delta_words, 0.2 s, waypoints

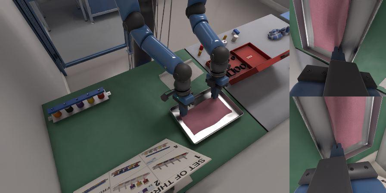R 202 667 326, 19 92 -34, 45 -39 -80, 2. L 380 667 428, 19 92 -34, -45 39 80, 2. Base. Camera 1530, 2 85 53, 100 -2 0

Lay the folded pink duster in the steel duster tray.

R right 0 close 1 L right 0 open 1 B500500500
